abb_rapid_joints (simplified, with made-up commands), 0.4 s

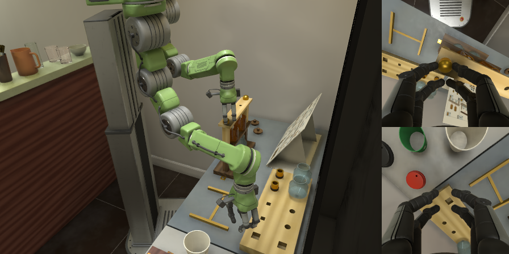R joints 46 -1 30 67 140 118 -25, 369 -502 131, 0 0 -100, -48 88 0, 24, tips 19 -20 146, 18 20 147, -18 20 146, -18 -20 147. L joints -45 -27 76 62 124 139 78, 360 -68 277, 7 0 -100, 5 100 1, 24, tips 18 19 147, 18 -21 147, -18 -8 143, -18 9 143. Torso joints 832. Base. Camera 277 -1140 878, -7 86 -51, 100 4 -6
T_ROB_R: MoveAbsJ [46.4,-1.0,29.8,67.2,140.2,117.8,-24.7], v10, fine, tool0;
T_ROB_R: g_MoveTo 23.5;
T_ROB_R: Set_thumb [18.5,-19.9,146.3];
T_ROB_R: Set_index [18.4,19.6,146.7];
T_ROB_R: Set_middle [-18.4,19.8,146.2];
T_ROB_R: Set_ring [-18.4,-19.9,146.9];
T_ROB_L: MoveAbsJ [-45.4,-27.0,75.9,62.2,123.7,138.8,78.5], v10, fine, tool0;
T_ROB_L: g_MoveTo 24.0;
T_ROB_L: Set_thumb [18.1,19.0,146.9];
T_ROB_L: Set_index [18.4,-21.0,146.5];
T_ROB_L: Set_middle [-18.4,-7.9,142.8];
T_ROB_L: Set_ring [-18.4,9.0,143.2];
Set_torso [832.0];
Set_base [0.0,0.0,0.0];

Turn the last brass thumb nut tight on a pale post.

T_ROB_R: Set_index [18.4,19.5,146.7];
T_ROB_R: Set_middle [-18.4,19.7,146.3];
T_ROB_R: Set_ring [-18.4,-19.8,147.0];
T_ROB_L: MoveAbsJ [-45.3,-30.1,81.7,57.4,132.0,132.6,31.4], v60, fine, tool0;
T_ROB_L: g_MoveTo 9.0;
T_ROB_L: Set_thumb [18.0,10.0,143.9];
T_ROB_L: Set_index [18.4,-9.9,143.0];
T_ROB_L: Set_middle [-18.4,-8.1,143.1];
T_ROB_L: Set_ring [-18.4,8.8,143.3];
Set_base [-0.1,-0.1,0.0];
